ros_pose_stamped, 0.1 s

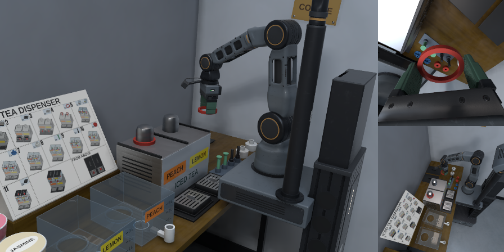R 390 -78 263, 0 -1 -100, 70 -71 1, 79. Base. Camera -364 1324 733, 48 -81 -33, -85 -53 6
pose: {position: {x: 0.3903, y: -0.0779, z: 0.2632}, orientation: {x: 0.925, y: 0.380, z: -0.002, w: 0.006}}
gripper: {position: 0.0786}
base: {forward: 0.0000, left: 0.0000, turn_left: 0.000}

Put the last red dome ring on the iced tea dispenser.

pose: {position: {x: 0.4185, y: -0.0251, z: 0.2811}, orientation: {x: 0.925, y: 0.380, z: 0.000, w: 0.003}}
gripper: {position: 0.0686}
base: {forward: 0.0002, left: 0.0000, turn_left: 0.000}
